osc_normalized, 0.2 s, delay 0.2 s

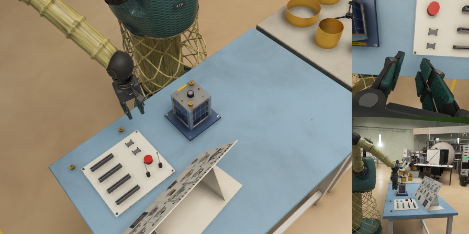R 562 -398 1025, 0 1 -100, -6 -100 -1, 34. Base. Camera 1339 -562 2056, -53 22 -82, 49 87 -8

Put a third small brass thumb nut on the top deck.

[-0.075, -0.151, -0.154, -0.003, 0.007, 0.372, 0.39, 0.000, 0.000, 0.000]
